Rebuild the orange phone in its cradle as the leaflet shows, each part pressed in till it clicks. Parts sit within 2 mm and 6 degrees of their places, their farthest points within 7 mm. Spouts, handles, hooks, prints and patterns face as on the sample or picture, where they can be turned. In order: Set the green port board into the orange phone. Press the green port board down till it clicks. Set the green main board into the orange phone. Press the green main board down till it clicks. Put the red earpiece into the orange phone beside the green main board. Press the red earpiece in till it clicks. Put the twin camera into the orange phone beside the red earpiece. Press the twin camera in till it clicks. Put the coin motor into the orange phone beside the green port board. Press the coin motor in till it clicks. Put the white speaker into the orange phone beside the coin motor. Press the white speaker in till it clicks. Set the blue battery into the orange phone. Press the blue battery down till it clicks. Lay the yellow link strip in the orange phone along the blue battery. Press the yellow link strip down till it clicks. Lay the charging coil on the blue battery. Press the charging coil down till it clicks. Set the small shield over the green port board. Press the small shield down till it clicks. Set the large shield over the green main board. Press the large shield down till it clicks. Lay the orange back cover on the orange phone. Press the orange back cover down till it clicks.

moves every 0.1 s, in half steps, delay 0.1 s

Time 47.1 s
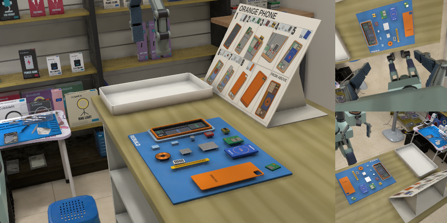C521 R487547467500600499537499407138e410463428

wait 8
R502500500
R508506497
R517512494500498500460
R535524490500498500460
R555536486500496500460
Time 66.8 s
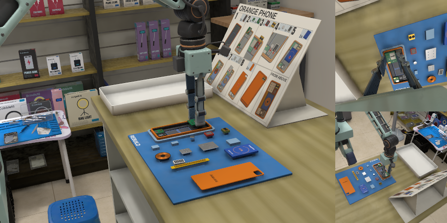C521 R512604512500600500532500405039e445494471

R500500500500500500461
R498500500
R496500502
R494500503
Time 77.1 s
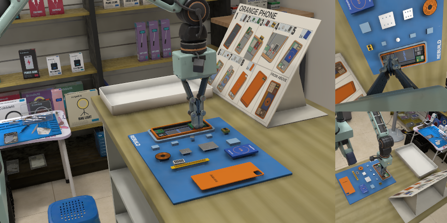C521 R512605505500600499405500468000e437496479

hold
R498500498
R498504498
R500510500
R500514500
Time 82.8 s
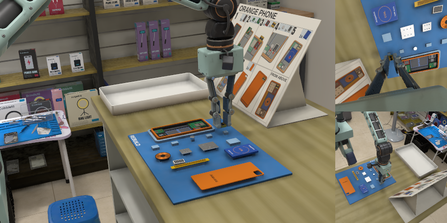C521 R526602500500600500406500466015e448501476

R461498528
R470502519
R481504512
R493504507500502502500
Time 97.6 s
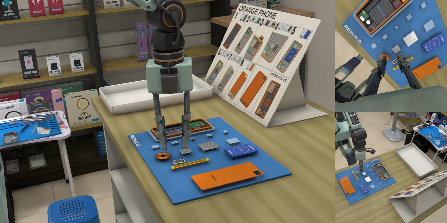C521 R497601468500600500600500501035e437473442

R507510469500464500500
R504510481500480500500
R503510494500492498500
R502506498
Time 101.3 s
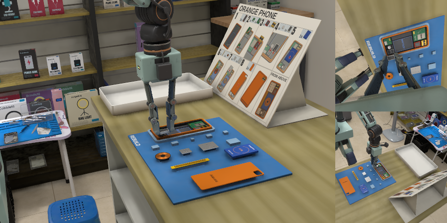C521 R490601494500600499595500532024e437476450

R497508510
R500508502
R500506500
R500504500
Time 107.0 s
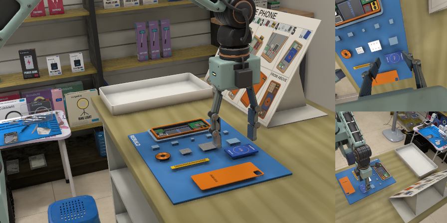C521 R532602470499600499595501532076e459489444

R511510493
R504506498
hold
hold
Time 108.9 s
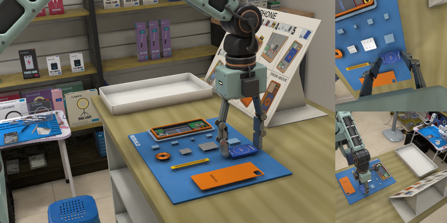C521 R534606469500600499595501532067e462492444

hold
R500492500
R498484502500500500496
R495482507
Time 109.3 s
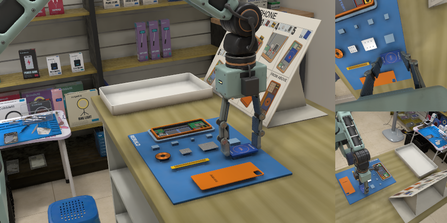C521 R534605469500600499595501532065e462492444

R485486514
R471486529
R458486543
R448490554
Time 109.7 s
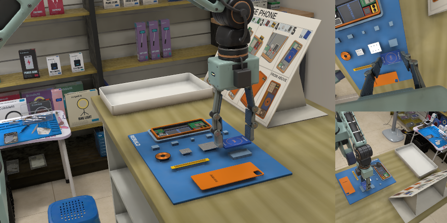C521 R529601474500600500595500532065e459489445

R440492561
R437494565
R437498565
R438502563500500502500
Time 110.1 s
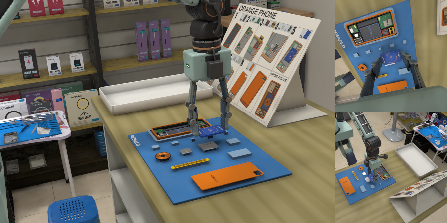C521 R516600487500600499595500532065e452485449

R440504561
R446506554
R453508547
R467510534
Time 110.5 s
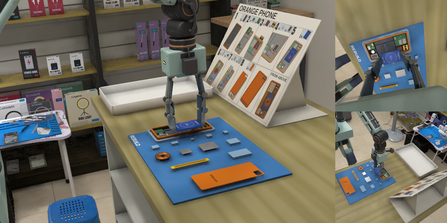C521 R504601500500600499595500532065e446483454

R480510520
R491510509
R498508502
R500506500
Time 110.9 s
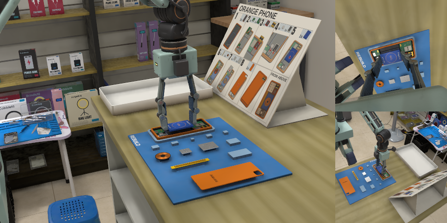C521 R500603504500600499595501532065e445484457

R500504500
hold
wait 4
R500502500
hold
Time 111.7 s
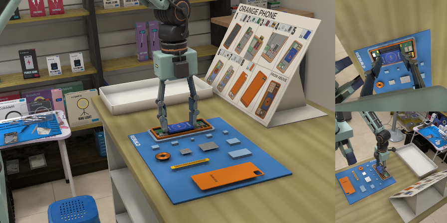C521 R500604504499600499595501532065e445484457

R500506500
R502506500
R502506500
hold
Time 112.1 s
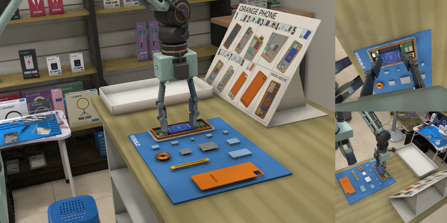C521 R500605504499600499595501532065e446485458

hold
R498500500500500500510
R500500500500500500506
R500500500
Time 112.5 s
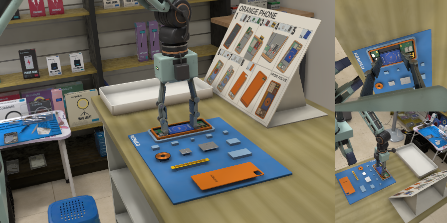C521 R500605504499600499595501532065e446485458

hold
hold
R500498500
R500496500
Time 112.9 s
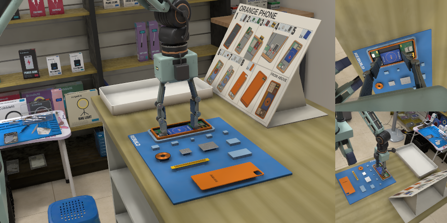C521 R500605504499600499595501532071e446485458

R500496500
hold
R500498500500500500460
R500500500500500500460
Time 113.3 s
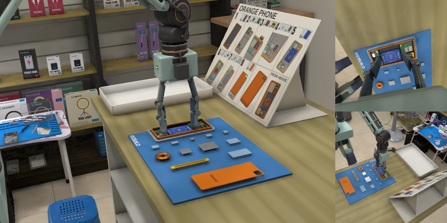C521 R500605504499600499595501532071e446484457

R500500500500500500460
R500500500500500500460
R500500500500500500460
R500500500500500500463
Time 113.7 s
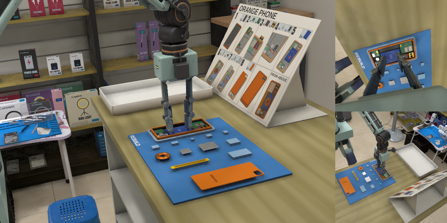C521 R500605504499600499595501532030e446484457

hold
hold
hold
hold
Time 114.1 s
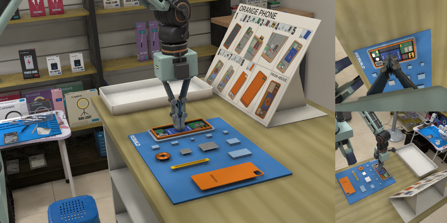C521 R500605504499600499595501532000e446484457

hold
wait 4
R500506500
R500512500
R500514500
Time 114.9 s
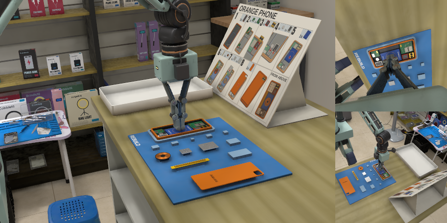C521 R500605503499600499595501532000e446485458

R500514500
R500518500
R502526502
R502532502
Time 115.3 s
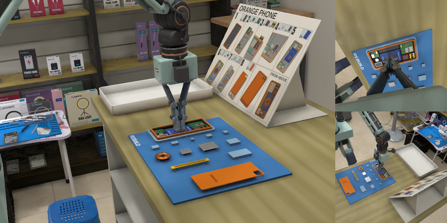C521 R500606504500600500595500532000e446485458

R502536502
hold
R502534502
R500520500
R500506500
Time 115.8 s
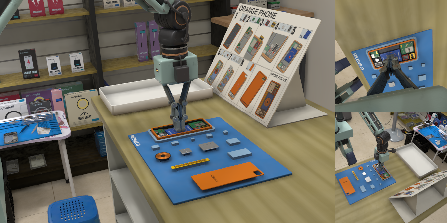C521 R500606504500600500595500532000e447486458

R500504500
hold
R500504500
hold
R500502500
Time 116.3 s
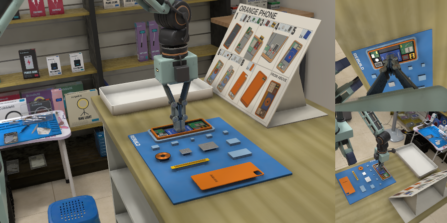C521 R500606504500600499595501532000e446485458

R500492500
R500480498
R499476492500506500500
R500482484500516500521
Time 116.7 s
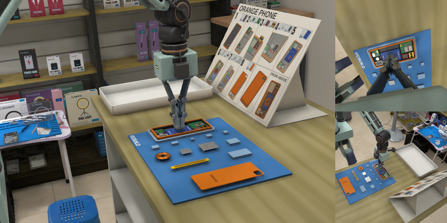C521 R500604503500600499595501532000e446484457

R503488470500530500500e483486494
R505488455500546500500
R506488441500558500500
R509492433500564500500
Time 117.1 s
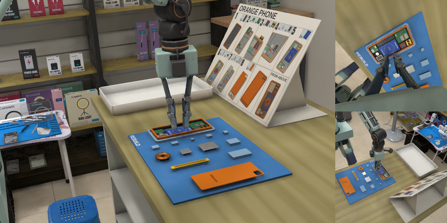C521 R500601496500600500600500505021e442481455

R508494429500568500500
R506496429500570500500
R507500431498570500500
R509502433498568500500
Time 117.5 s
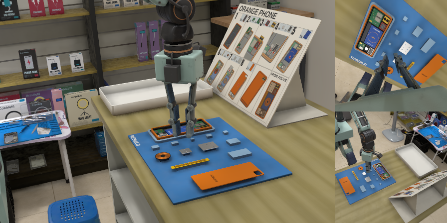C521 R502599480500600500589500454021e439477450

R507504431500568500500
R507506431500568500500
R505508437500562500500
R506512447498552500500
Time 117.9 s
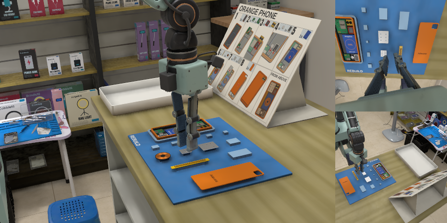C521 R504600465500600500554500416021e438475447

R504512463498534500500
R502512478498520500500
R501510490500510500500
hold
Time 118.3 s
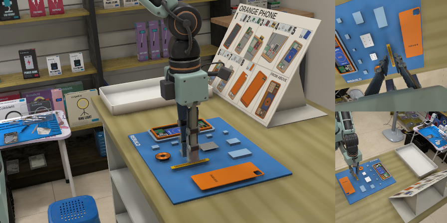C521 R504603458500600499533499406021e439476447

R500504500
hold
hold
hold
hold
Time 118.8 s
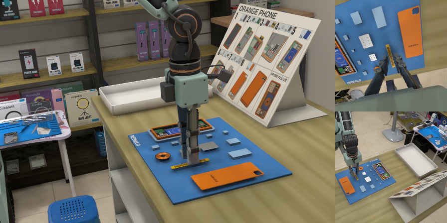C521 R504604458500600500532500405021e439476447

R500504502
R498510502
R498512502
R500512500
R500510500
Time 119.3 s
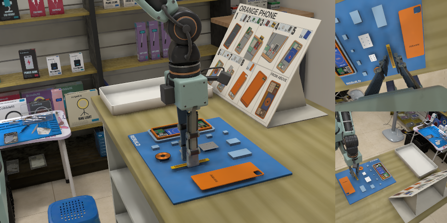C521 R504605458500600500533500405021e440476447

R500506500
hold
hold
R500500500500500500488
hold
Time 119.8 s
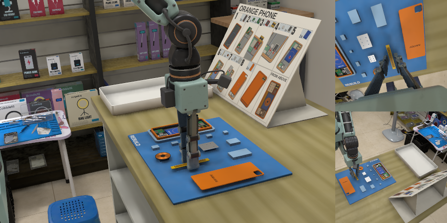C521 R504607458500600500533500405021e441477448

hold
hold
hold
R500492500
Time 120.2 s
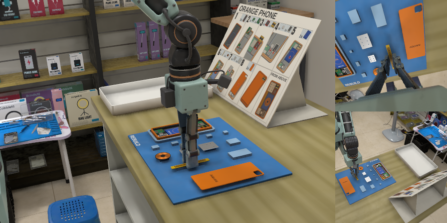C521 R504607458500600500533500405011e441477448

R500482502500500500497
R499478510
R496482521
R495486543
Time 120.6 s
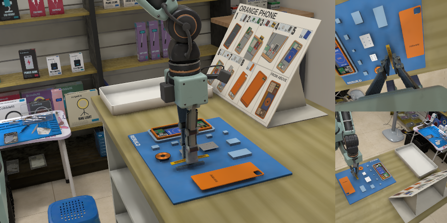C521 R504604459500600500533500405010e439476447

R493486565
R489490582
R488492592e490512541
R487496598e491516545
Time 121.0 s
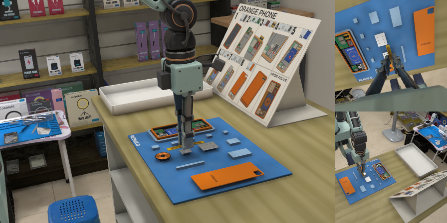C521 R502601472500600499532499405010e437476451

R487498598e494518541
R486500596e498520540
R488504594502498502500e501524542
R487508586e502526540
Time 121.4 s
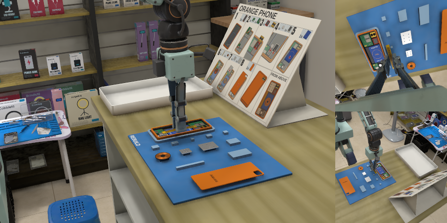C521 R500600493500600499532499405010e435480461

R492510571
R493510549
R497512528
R499510512
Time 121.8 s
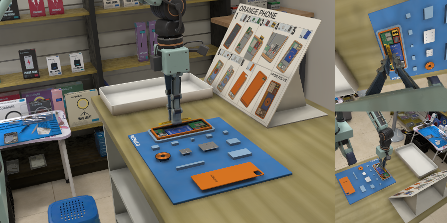C521 R497602509499600499533499406010e435485469

R500508504
R500506500
hold
R500502500
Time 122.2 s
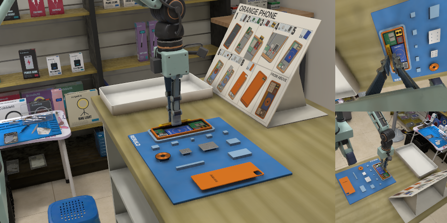C521 R497604511499600500533500406010e436487470

hold
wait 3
R500502500500502500500
R502502500
hold
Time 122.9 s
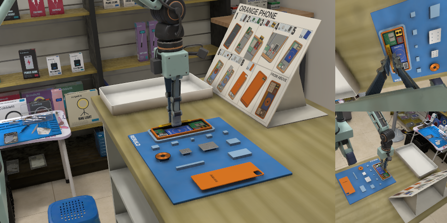C521 R497604511499600500532500405010e436487470

hold
hold
R500500500500500500506
hold
hold
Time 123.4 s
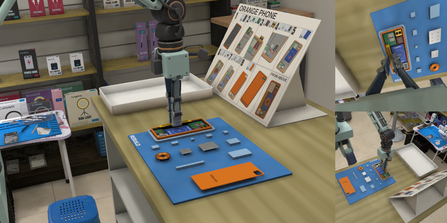C521 R498604511499600500532500405013e436487470

hold
R500500498500500500483
hold
R502500496
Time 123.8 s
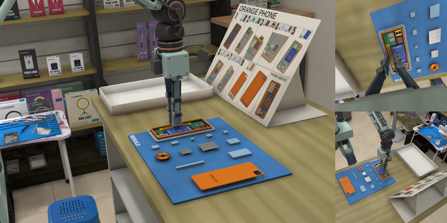C521 R498604510499600500532500405010e436487470

R503500494
R503502494498500498500
R500506498494500497500
R498512500490500497500
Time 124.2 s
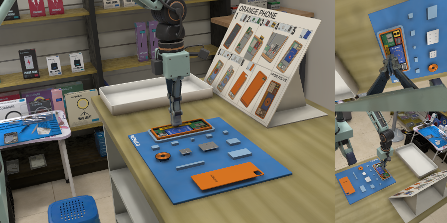C521 R498605509500600499532499405000e436487470

R500514502
R502516502
R502520502
R502526502
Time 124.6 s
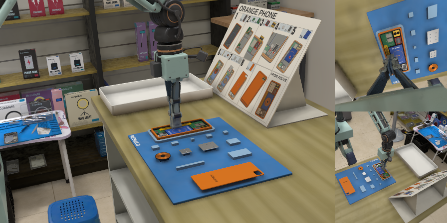C521 R498606509501600495532495406000e436489473

R502532502
R502536502
hold
R502534502
R502520502
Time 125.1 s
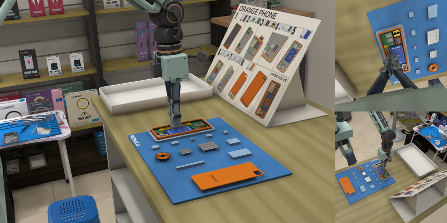C521 R498606509501600495532495406000e436489473

R500506500
R500504500
hold
hold
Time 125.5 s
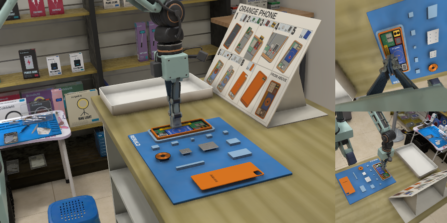C521 R498606509501600495532495406000e436489473

R502492500506500501500
R502480498510500503500
R499476492508506501500
R496484486502516500540
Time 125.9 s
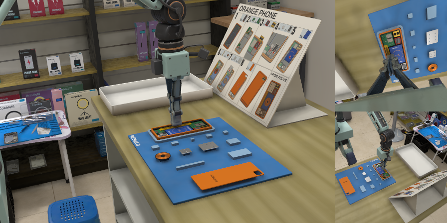C521 R498604509500600499532499405000e436487470

R495488474500532500540
R491490459500546502540
R488490447500558500540
R488492443498564500529
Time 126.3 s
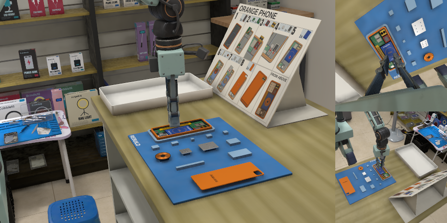C521 R497601502500600500505500400023e433483467

R487494439500568500500
R487496437500568500500
R485500437500568500500
R485502439498570500500
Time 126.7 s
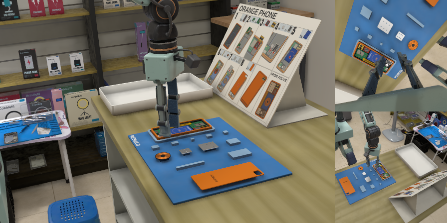C521 R494600488500600500454500411045e428478463

R488504441498568502500
R488506441500566502500
R488508445500562500500e486494500
R491508453498552500500e488498503
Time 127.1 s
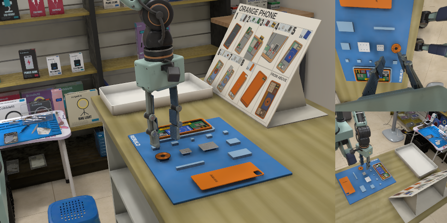C521 R490601475500600500416500445045e425475460

R493510469498536500500
R496512480498520500500
R499510490500510500500
R500508498
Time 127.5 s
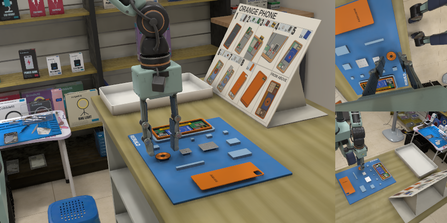C521 R489603469500600500406499467045e424475460

hold
hold
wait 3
R500504500
R498508502
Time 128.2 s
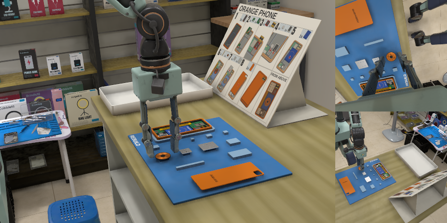C521 R489604469500600500405500468045e424475460

R498510502
R500510500
R500508498
R500506500
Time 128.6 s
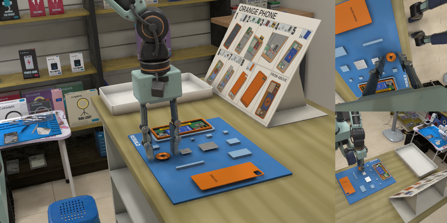C521 R489606469500600500405500468045e425476461

hold
hold
R500500500500498500489
hold
